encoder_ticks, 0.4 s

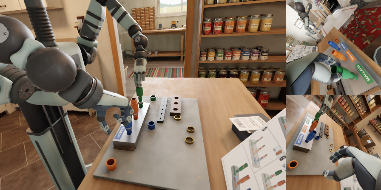R joints 155 70 44 115 57 -31 -90, 429 -273 217, 0 1 -100, 58 81 1, 34, tips 13 16 105, 20 62 105, 5 62 105, -8 34 56. L joints 158 9 0 125 -32 -26 -68, 389 101 168, -3 -1 -100, -16 99 0, 18, tips 13 -23 104, 20 -54 105, 6 -55 105, -9 -37 47. Torso joints 728. Base. Camera 582 -566 460, -23 86 -45, 97 22 -8
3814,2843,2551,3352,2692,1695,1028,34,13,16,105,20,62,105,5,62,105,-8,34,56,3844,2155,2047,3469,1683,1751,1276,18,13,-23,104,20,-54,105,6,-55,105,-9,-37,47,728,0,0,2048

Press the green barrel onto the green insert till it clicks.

3814,2843,2551,3352,2692,1695,1028,34,13,16,104,20,62,106,5,62,106,-8,34,56,3815,2152,2046,3474,1684,1779,1254,4,15,-33,102,19,-47,103,5,-52,103,-9,-37,47,728,0,0,2048
